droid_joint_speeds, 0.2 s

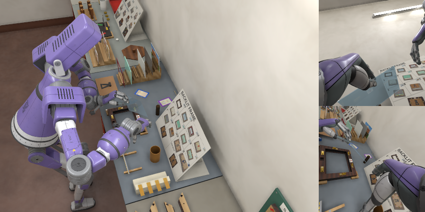R joints 8 85 12 129 89 -47 -9, 402 -253 184, 6 6 -100, 71 70 8, 96, tips 15 -12 123, 21 106 124, 4 106 125, -13 107 122. L joints 54 39 -94 127 -81 -75 109, 390 -8 165, 84 -40 -35, -40 -3 -92, 0, tips 15 -42 124, 19 -55 125, 4 -52 125, -12 -50 122. Torso joints 443. Base. Camera 150 -1142 1388, 25 63 -73, 95 -32 4

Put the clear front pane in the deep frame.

[0.00, 0.00, 0.00, 0.00, 0.00, 0.00, 0.00, 0.00, 0.000, 0.000, 0.000, 0.000, 0.000, 0.000, 0.000, 0.000, 0.000, 0.000, 0.000, 0.000, -0.49, -0.34, -0.32, -0.39, -0.82, -0.50, -0.22, 1.00, 0.000, 0.000, 0.000, 0.000, 0.000, 0.000, 0.000, 0.000, 0.000, 0.000, 0.000, 0.000, -0.001, 0.000, 0.000, 0.00]
